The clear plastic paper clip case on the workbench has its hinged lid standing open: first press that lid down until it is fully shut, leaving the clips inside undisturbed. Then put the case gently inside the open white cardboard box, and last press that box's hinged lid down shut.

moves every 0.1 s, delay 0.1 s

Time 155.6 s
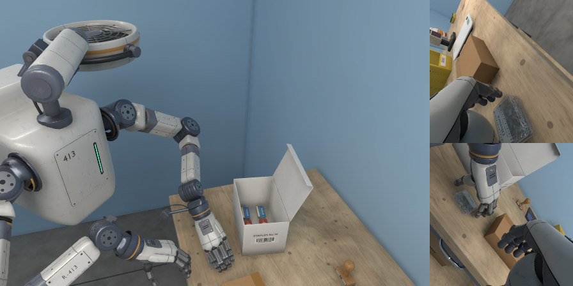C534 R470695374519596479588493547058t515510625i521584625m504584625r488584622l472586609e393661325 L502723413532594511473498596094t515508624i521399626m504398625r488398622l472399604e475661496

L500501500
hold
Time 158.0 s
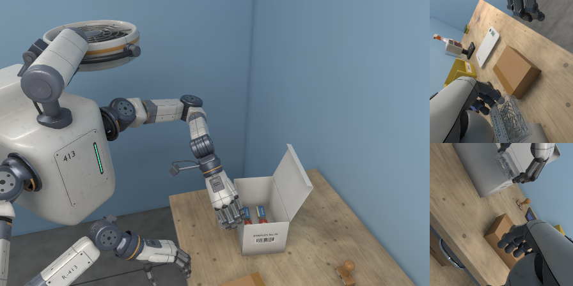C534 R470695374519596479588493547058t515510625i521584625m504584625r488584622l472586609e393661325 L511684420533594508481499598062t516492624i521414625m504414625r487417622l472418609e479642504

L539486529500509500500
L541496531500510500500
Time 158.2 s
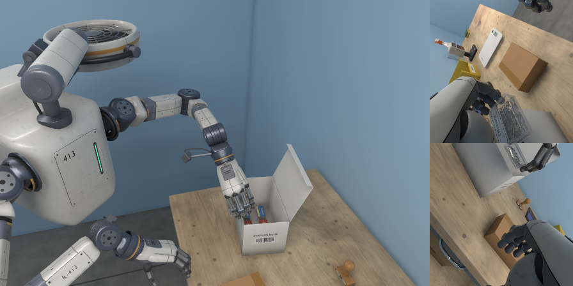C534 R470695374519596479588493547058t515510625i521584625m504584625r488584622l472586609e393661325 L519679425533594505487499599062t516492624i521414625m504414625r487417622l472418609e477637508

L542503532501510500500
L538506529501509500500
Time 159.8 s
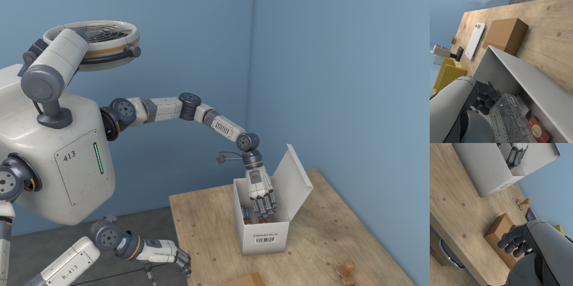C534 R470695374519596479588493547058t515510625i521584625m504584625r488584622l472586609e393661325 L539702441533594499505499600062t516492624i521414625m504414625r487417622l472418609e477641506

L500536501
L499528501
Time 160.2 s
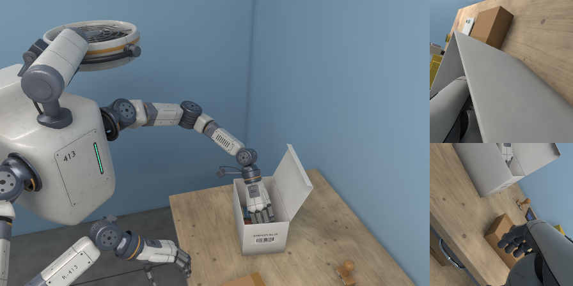C534 R470695374519596479588493547058t515510625i521584625m504584625r488584622l472586609e393661325 L539716441533594499505499600062t516492624i521414625m504414625r487417622l472418609e477648503

L500508500501501500500
L500506500
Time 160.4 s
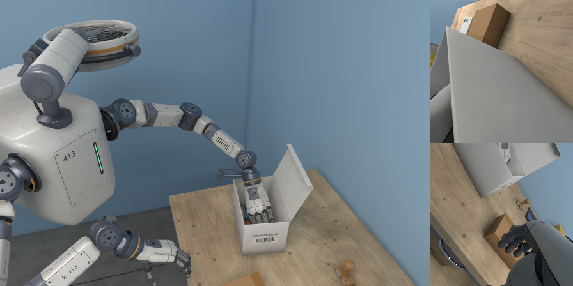C534 R470695374519596479588493547058t515510625i521584625m504584625r488584622l472586609e393661325 L539718441533594499506499600062t515492624i521414625m504414625r488417622l472418609e477649503

L500505500
L500503500
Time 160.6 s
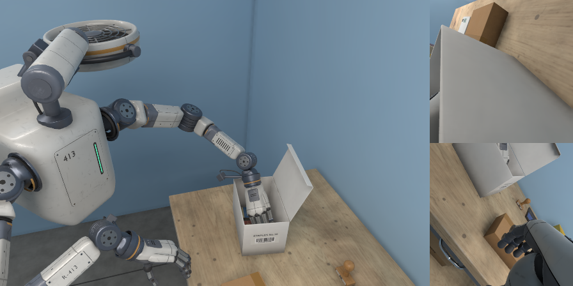C534 R470695374519596479588493547058t515510625i521584625m504584625r488584622l472586609e393661325 L539719441534594499506498600062t515492624i521415625m504414625r488417622l472418609e477650502

hold
hold
Lt500492500i500504500m500503500r500501500
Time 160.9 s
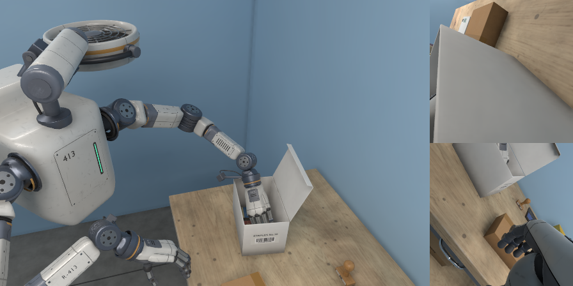C534 R470695374519596479588493547058t515510625i521584625m504584625r488584622l472586609e393661325 L539719441534594499506498600062t515492624i521415625m504414625r488417622l472418609e477651502

Lt501500500i500500501m500500501r500500501
Lt500502500i500498500m500498500r500498500l500498500
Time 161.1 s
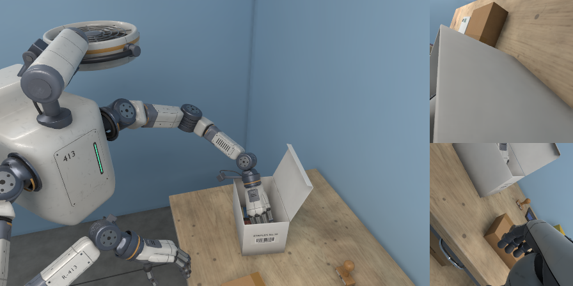C534 R470695374519596479588493547058t515510625i521584625m504584625r488584622l472586609e393661325 L539719441534594499506499600063t515492624i521414626m504414626r487417622l472418609e477651502

Lt500504500i500496500m500496500r500496500l500495500
Lt500509500i500491499m500491499r500490500l500487498
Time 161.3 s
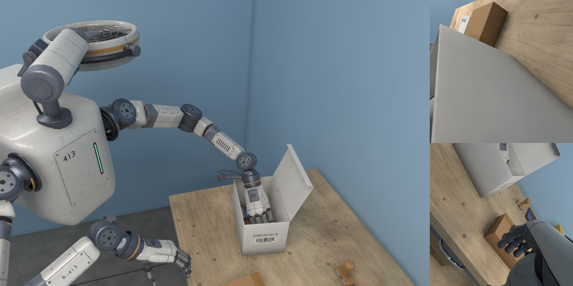C534 R470695374519596479588493547058t515510625i521584625m504584625r488584622l472586609e393661325 L539720441533594499506498600066t515494624i521413626m504413626r487416622l472417609e477651502

Lt500507500i500493500m500493500r500490499
L500500500r500493499
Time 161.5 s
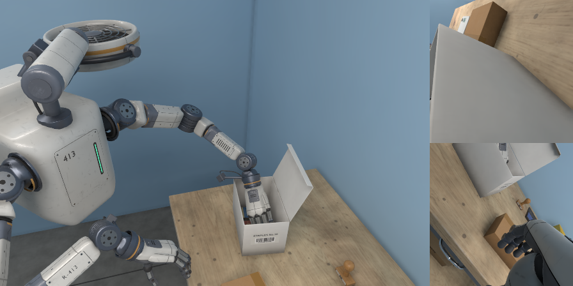C534 R470695374518596479588493547058t515510625i521584625m504584625r488584622l472586609e393661325 L539720441533594500506498600077t515499624i521407625m504407625r487410622l472408608e477651502

hold
L500493500
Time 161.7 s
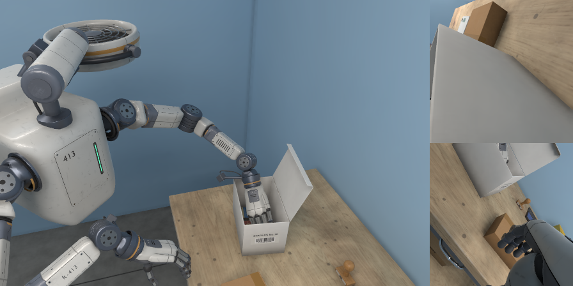C534 R470695374519596479588493547058t515510625i521584625m504584625r488584622l472586609e393661325 L539720441533594500506498600081t515501624i521405626m504405626r487405621l472405607e477651502

L500479500t500499500
L501464500t500499500
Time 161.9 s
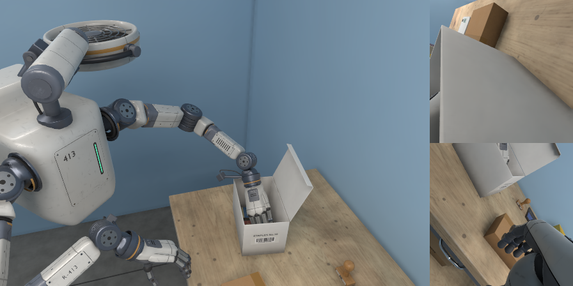C534 R470695374519596479588493547058t515510625i521584625m504584625r488584622l472586609e393661325 L539718441533594500506498600081t515501624i521405626m504405626r487405621l472405607e477650502

L501454499499500500500
L500448498
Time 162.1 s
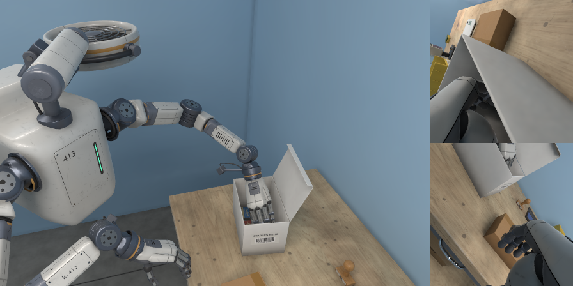C534 R470695374519596479588493547058t515510625i521584625m504584625r488584622l472586609e393661325 L539709441534594500506498600080t515501624i521405626m504405626r487405621l472405607e477647504

L500448499
L501453499
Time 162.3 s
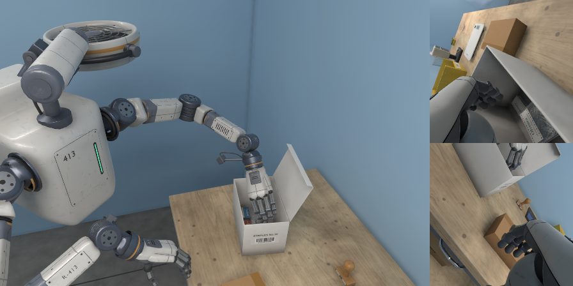C534 R470695374519596479588493547058t515510625i521584625m504584625r488584622l472586609e393661325 L539694441534594499506499600080t515501624i521405626m504405626r487405621l472405607e477640507

L500462499
L500475499
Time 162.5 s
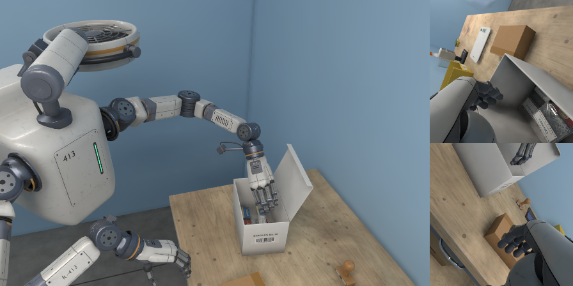C534 R470695374519596479588493547058t515510625i521584625m504584625r488584622l472586609e393661325 L539688441534594499506498600080t515501624i521405626m504405626r487405621l472405607e477639507

L500490500
hold
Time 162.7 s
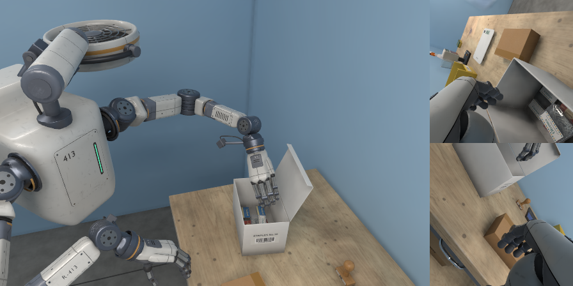C534 R470695374519596479588493547058t515510625i521584625m504584625r488584622l472586609e393661325 L539683441534594499506498600080t515501624i521405626m504405626r487405621l472405607e477637508

hold
L504489502497494499500t500507500i500494500m500494500r500494500l500494497
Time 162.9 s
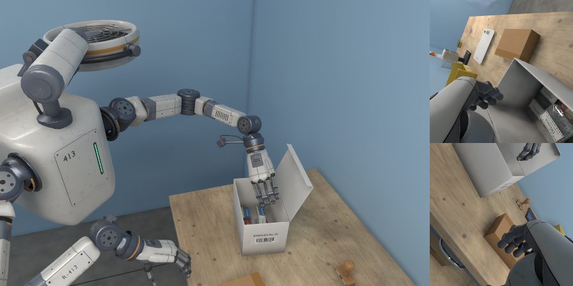C534 R470695374519596479588493547058t515510625i521584625m504584625r488584622l472586609e393661325 L539683441533594499506498600080t515501624i521405626m504405626r487405621l472405607e477637508

L507477505494489498500t500512499i500492500m500488500r500489500l500491495
L509470507492486498500i500493499l500492496
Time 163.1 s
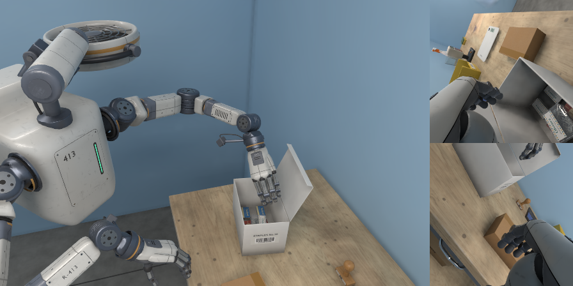C534 R470695374518596479588493547058t515510625i521584625m504584625r488584622l472586609e393661325 L540680442535594499501501600088t515505624i521401626m504402626r487401622l472402605e477637508

L510467508491484498500i500495499r500494500l500496498
L511465508490484498500
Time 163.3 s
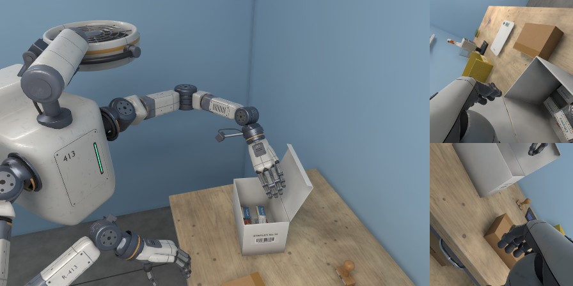C534 R470695374519596479588493547058t515510625i521584625m504584625r488584622l472586609e393661325 L542673443536593497489508599096t515511623i521397625m504394626r487395622l472396602e475634511

L511465508490484497500
L511466507491483497500
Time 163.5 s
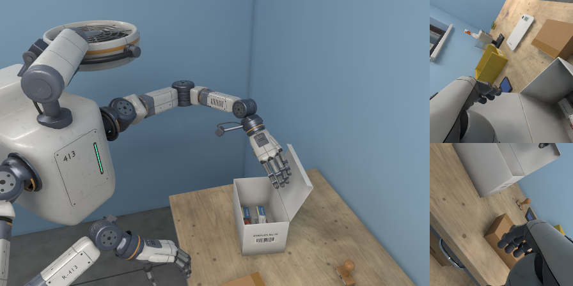C534 R470695374519596479588493547058t515510625i521584625m504584625r488584622l472586609e393661325 L544665445538592494477515596096t515512623i521395624m504393626r487393622l472396602e473631513

L511469507491483498500
L513474507491483498500
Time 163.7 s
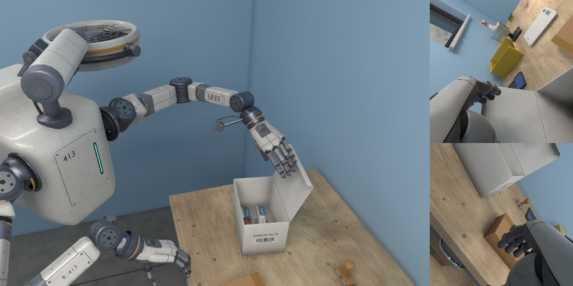C534 R470695374519596479588493547058t515510625i521584625m504584625r488584622l472586609e393661325 L547658446541591494466522591096t515512623i521394624m504393626r487393622l472396602e472629514

L514482507492483498500
L515493507493483498500
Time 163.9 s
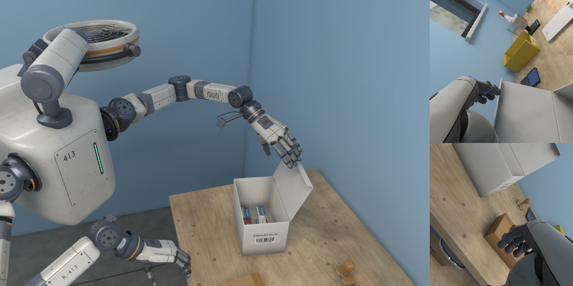C534 R470695374519596479588493547058t515510625i521584625m504584625r488584622l472586609e393661325 L551652448544590493452530583096t515512623i521394624m504393626r487393622l472396602e470627515

L517502507494482498500
L518511506494482499500
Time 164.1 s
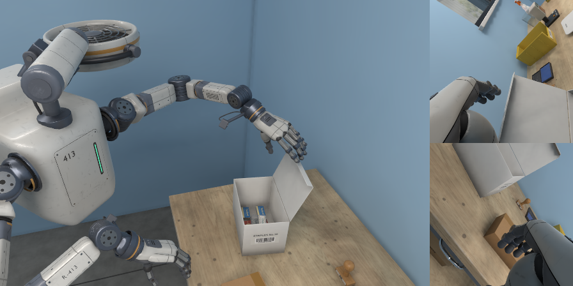C534 R470695374519596479588493547058t515510625i521584625m504584625r488584622l472586609e393661325 L553652450545589495444533576096t515512623i521394624m504393626r487393622l472396602e470627515

L518518505495482500500
L519523505496481501500e510510491
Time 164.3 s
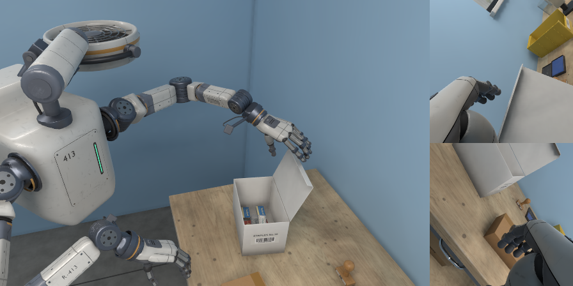C534 R470695374519596479588493547058t515510625i521584625m504584625r488584622l472586609e393661325 L558655451546589497435536566096t515512623i521394624m504393626r487393622l472396602e471629515

L518526505498482502500
L512526503502486506500
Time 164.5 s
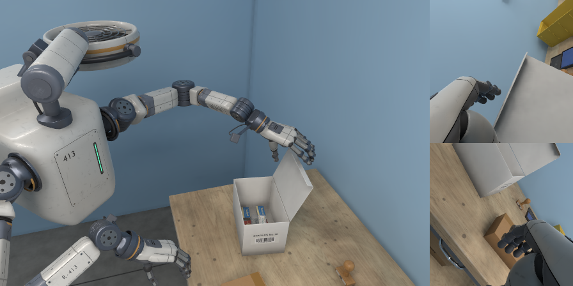C534 R470695374519596479588493547058t515510625i521584625m504584625r488584622l472586609e393661325 L562660452545589502425537555096t515512623i521394624m504393626r487393622l472396602e473631513

L504525500504491510500
L492513499503496508500
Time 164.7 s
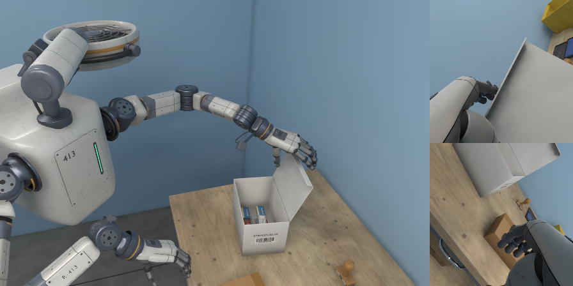C534 R470695374519596479588493547058t515510625i521584625m504584625r488584622l472586609e393661325 L564666453540592507418531549096t515512623i521394624m504393626r487393622l472396602e476634509

L480501499500501503500
L468493500497505497500
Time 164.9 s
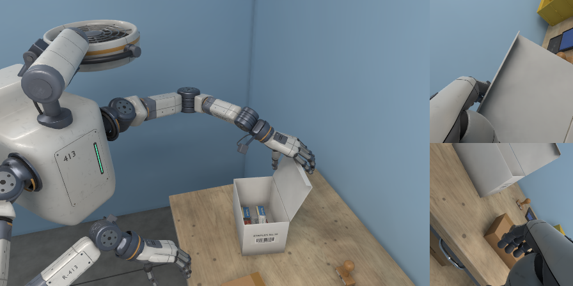C534 R470695374518596479588493547058t515510625i521584625m504584625r488584622l472586609e393661325 L561668453535593509416527547096t515512623i521394624m504393626r487393622l472396602e478635508

L459490501495507494500
L454493500494509493500
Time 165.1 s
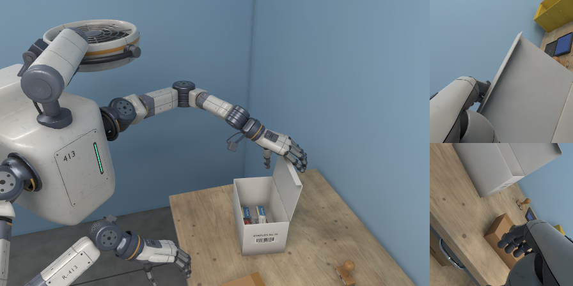C534 R470695374518596479588493547058t515510625i521584625m504584625r488584622l472586609e393661325 L553666453539592505419531550096t515512623i521394624m504393626r487393622l472396602e473632512

L453501499494510493500
L456510498493510494500
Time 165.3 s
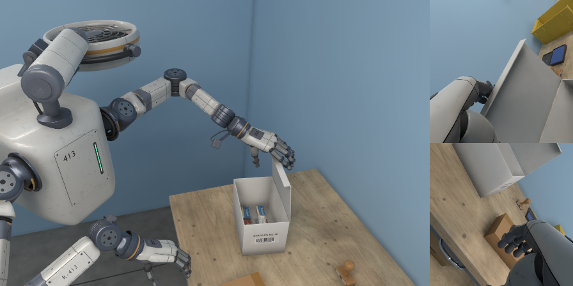C534 R470695374518596479588493547058t515510625i521584625m504584625r488584622l472586609e393661325 L544665452544590499425538554096t515512623i521394624m504393626r487393622l472396602e466624519

L460515499493509495500
L466519499494508496500
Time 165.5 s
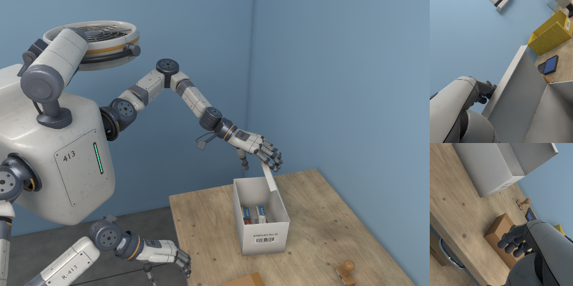C534 R470695374518596479588493547058t515510625i521584625m504584625r488584622l472586609e393661325 L535667452549587491431545557096t515512623i521394624m504393626r487393622l472396602e459616522

L473521500495507496500
L476523500495507496500e484516508
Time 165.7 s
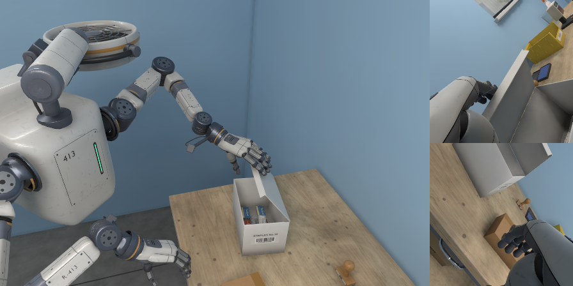C534 R470695374518596479588493547058t515510625i521584625m504584625r488584622l472586609e393661325 L528671451551584484436550558096t515512623i521394624m504393626r487393622l472396602e454615524

L479525500495507496500
L482527501495506496500
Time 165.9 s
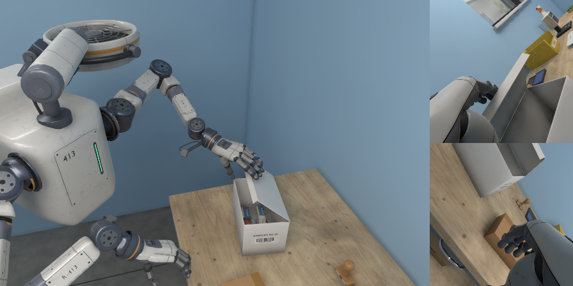C534 R470695374519596479588493547058t515510625i521584625m504584625r488584622l472586609e393661325 L523676451553582478441555559096t515512623i521394624m504393626r487393622l472396602e450619526

L485529502495506497500
L487530501495506497500
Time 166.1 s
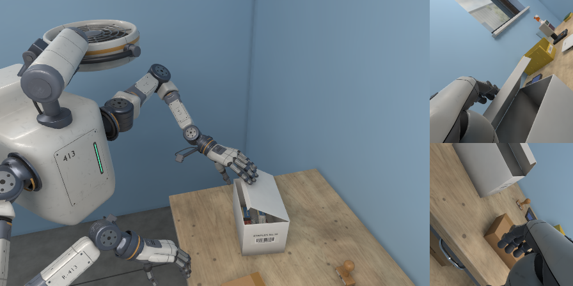C534 R470695374519596479588493547058t515510625i521584625m504584625r488584622l472586609e393661325 L520681451555579472445559559096t515512623i521394624m504393626r487393622l472396602e448623527

L489531500495506497500e519505494
L492529499495506497500e528501490
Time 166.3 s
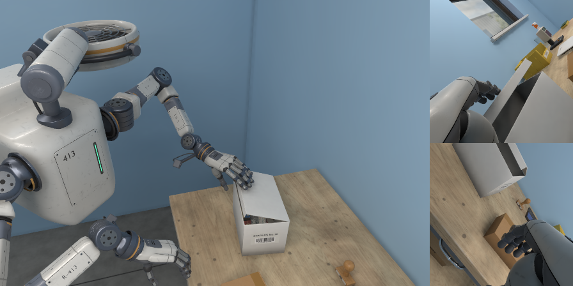C534 R470695374519596479588493547058t515510625i521584625m504584625r488584622l472586609e393661325 L518687451556576466449563558096t515512623i521394624m504393626r487393622l472396602e449626526

L494526499496505498500e528503489
L496523500497504498500e526506489
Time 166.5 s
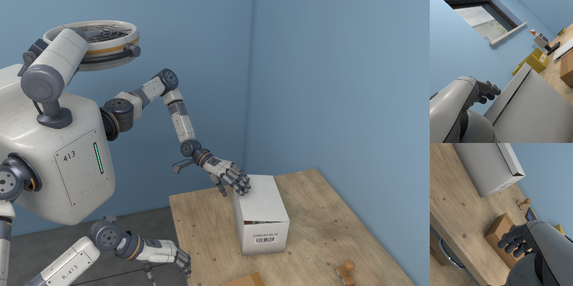C534 R470695374518596479588493547058t515510625i521584625m504584625r488584622l472586609e393661325 L516693451556573461453567558096t515512623i521394624m504393626r487393622l472396602e455626524

L498521500497503498500
L499515499498502499500
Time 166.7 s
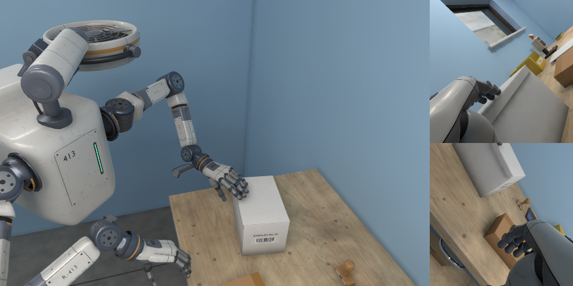C534 R470695374519596479588493547058t515510625i521584625m504584625r488584622l472586609e393661325 L515698451557571458456569557096t515512623i521393623m504393626r487393622l472396602e460627522

L499510500m500502500
Li502506502
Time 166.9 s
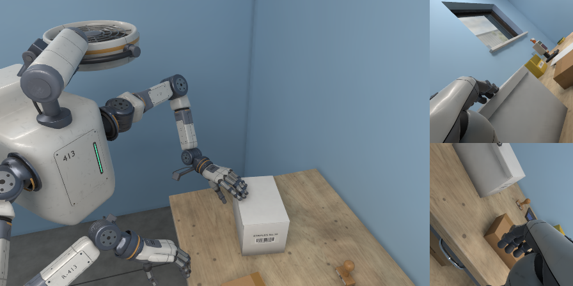C534 R470695374519596479588493547058t515510625i521584625m504584625r488584622l472586609e393661325 L515699451557568455458572556096t515512623i520389622m503389625r487393622l472396602e464629520

Li502508503m501506501
Lm502507501
Li502510504m502508501
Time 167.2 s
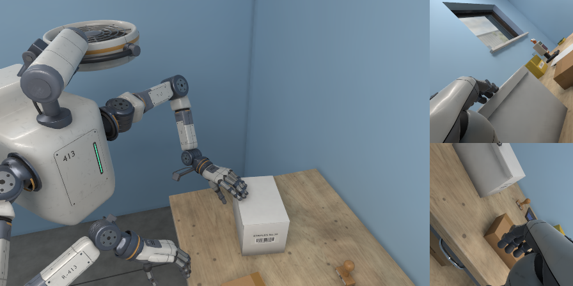C534 R470695374519596479588493547058t515510625i521584625m504584625r488584622l472586609e393661325 L515699451558568455458572555096t515513623i520389622m503390624r487393622l472396602e464629519

Li503511504m502508502
Li503512504m502509502
Li503512504m502509502
Li502513504m502509502
L499507500i502513504m501509502
Li502514504m501510502
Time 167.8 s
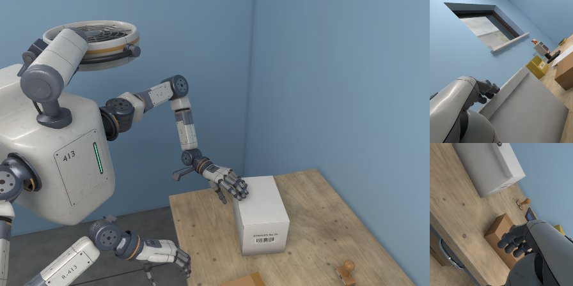C534 R470695374519596479588493547058t515510625i521584625m504584625r488584622l472586609e393661325 L516699450558568455458572555096t515512623i521391623m504392625r487393622l472396602e464629519

L499507500i502514504
L499497500i502516504
L499483501i502517504
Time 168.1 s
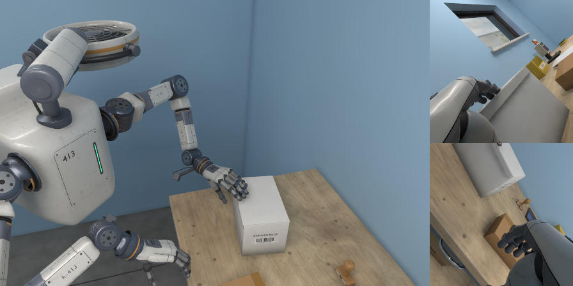C534 R470695374519596479588493547058t515510625i521584625m504584625r488584622l472586609e393661325 L516698450558568455458572555096t515512623i521393623m504393625r487393622l472396602e464629519

Re500500500 L500467501m501507501e471482515
L500455501m500498500
